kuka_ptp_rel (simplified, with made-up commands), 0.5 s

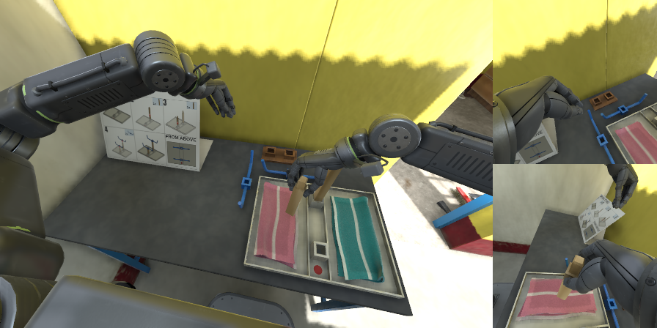R joints 87 54 -88 121 111 -53 2, 382 -64 239, -37 17 -91, 42 91 0, 19, tips 13 23 105, 18 55 106, 4 55 106, -10 48 102, -23 49 92. L joints 93 57 -78 118 73 -65 75, 523 131 327, 1 -43 -90, -100 -2 0, 0, tips 13 -37 105, 18 -45 106, 4 -42 105, -11 -42 102, -23 -44 92. Torso joints 743. Base. Camera 130 15 608, 63 12 -77, 19 -98 0

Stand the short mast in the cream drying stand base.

R: PTP_REL {A1 -7.09, A2 9.74, A3 0.89, A4 1.20, A5 6.80, A6 -11.52, A7 -26.58}
R: GRIP(4.2)
L: PTP_REL {A1 -0.04, A2 -0.03, A3 -0.02, A4 -0.11, A5 0.01, A6 0.05, A7 -0.08}
